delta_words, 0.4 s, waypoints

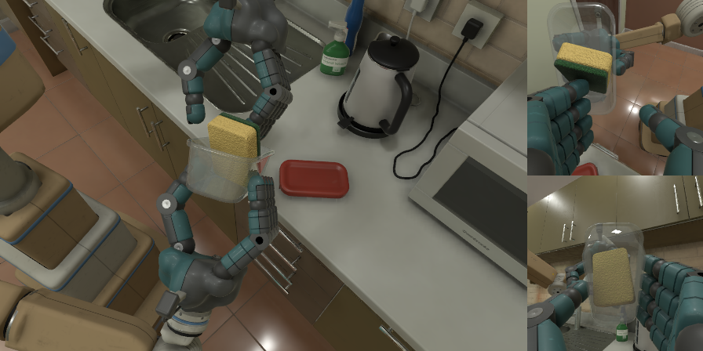R -39 431 259, 28 -53 80, 94 0 -33, 69, tips 0 -50 180, 43 45 183, 14 45 183, -14 45 183, -43 45 183. L -47 418 372, -23 67 -70, -95 1 33, 71, tips 0 50 180, 43 -47 183, 14 -47 183, -14 -47 183, -43 -47 183. Camera 757, 2 84 54, 100 -2 0

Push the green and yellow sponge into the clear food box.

R right 0 close 15t500523496i500490499m500490499r500490499l500490499 L left 9 up 23 near 24 tipaway 0 open 1t500500500i500499500m500499500r500499500l500499500
